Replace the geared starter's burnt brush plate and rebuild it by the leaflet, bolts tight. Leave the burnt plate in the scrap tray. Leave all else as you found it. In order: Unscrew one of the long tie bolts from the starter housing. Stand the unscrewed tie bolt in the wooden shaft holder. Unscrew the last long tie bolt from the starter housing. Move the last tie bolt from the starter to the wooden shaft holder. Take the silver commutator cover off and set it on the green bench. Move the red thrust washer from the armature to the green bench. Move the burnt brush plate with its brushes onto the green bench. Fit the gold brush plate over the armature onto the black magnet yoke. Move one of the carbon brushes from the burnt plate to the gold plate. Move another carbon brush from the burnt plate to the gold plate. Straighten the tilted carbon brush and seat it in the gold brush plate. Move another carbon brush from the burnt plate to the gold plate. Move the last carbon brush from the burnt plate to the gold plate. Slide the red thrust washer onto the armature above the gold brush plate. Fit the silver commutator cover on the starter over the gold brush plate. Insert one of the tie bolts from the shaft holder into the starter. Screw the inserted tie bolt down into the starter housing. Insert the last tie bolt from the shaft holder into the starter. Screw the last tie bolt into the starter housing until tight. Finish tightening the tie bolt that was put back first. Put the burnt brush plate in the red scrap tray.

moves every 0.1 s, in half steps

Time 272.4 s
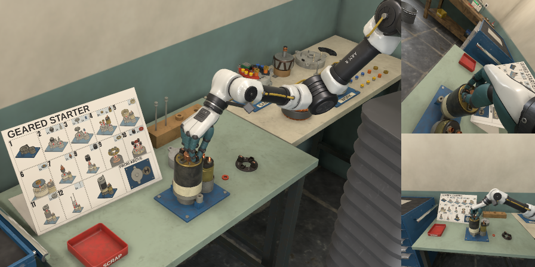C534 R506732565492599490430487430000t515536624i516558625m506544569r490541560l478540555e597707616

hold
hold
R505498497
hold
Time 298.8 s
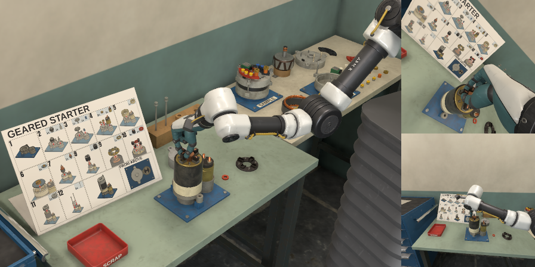C534 R496729565500600500424500565000t516534624i516556626m507543568r490541560l478540555e589700575

R502504499
R503504498
R501504497
R501504497
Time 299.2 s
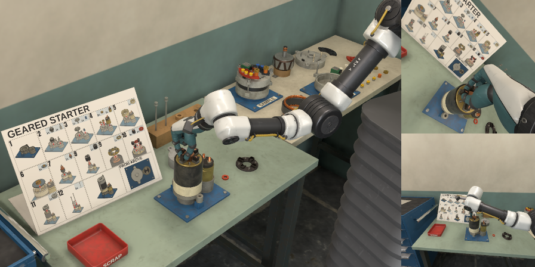C534 R496730565500600500424500565000t515535624i516556626m507543568r490541560l478540555e590700575

R502506499
R504508499t502503499i500495498
R502496499
hold
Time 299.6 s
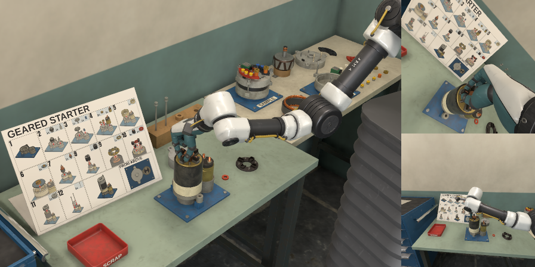C534 R496731565500600500424500565001t516534624i516555625m507543568r490541560l478540555e590700575

R502488499
hold
hold
hold
R503494498
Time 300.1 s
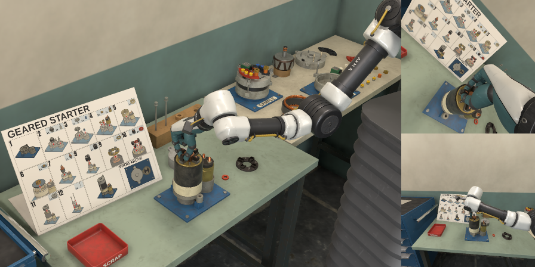C534 R496730565500600500424500565001t516534624i516555625m507543568r490541560l478540555e589700575

hold
R504492499507500500500
R503494501516500499500
R503494501514500500500
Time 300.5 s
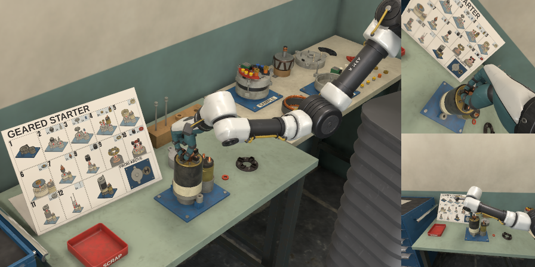C534 R496730565500600505424497565001t516534624i516555625m507543568r490541560l478540555e589699573

hold
R503496501
hold
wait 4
R502498499
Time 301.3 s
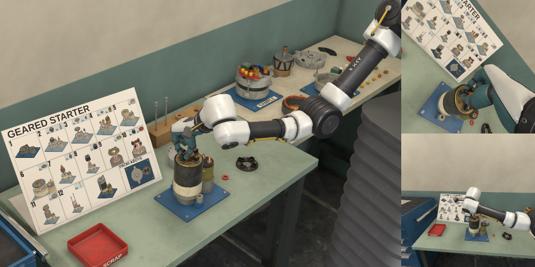C534 R496730565500600508424495565001t516534624i516555625m507543568r490541560l478540555e589699573

R502502499
R502504499
R503502498
R502502496
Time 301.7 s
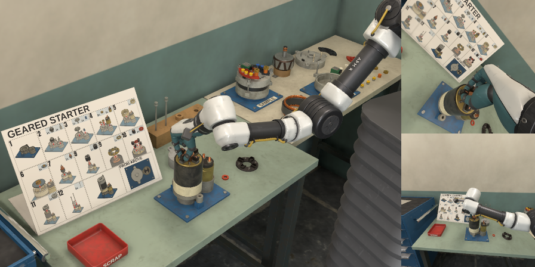C534 R496731565500600508424495565001t516534624i516555625m507543568r490541560l478540555e589699573

hold
R502500499
hold
R503500501
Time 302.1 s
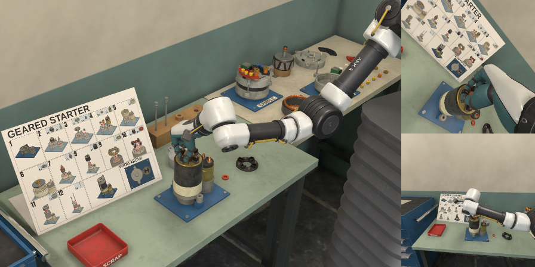C534 R496732565500600508424495565001t516534624i516555625m507543568r490541560l478540555e589699573

Rt500505499i501497499
hold
hold
Rt500502500i500498500
